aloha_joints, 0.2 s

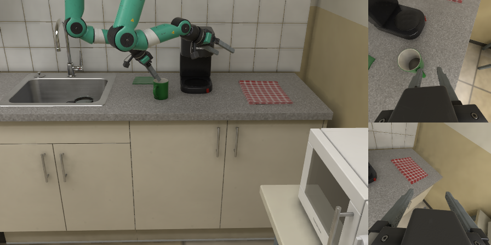R joints 20 -30 132 0 -42 -20, 304 -311 1242, 81 -30 -50, -16 -94 29, 80. L joints -30 -14 95 -5 -48 9, 284 54 1051, 50 -22 -84, -39 -92 1, 36. Torso joints 631. Base. Camera -990 -1122 1644, 71 56 -44, 62 -78 1
[-0.519, -0.243, 1.658, -0.081, -0.843, 0.158, 0.44, 0.353, -0.527, 2.305, 0.005, -0.732, -0.353, 1.00, 0.631, 0.000, 0.000, 0.000]

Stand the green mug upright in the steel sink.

[-0.492, -0.090, 1.507, -0.178, -0.875, 0.336, 0.44, 0.353, -0.527, 2.305, 0.005, -0.732, -0.353, 1.00, 0.631, 0.000, 0.000, 0.000]
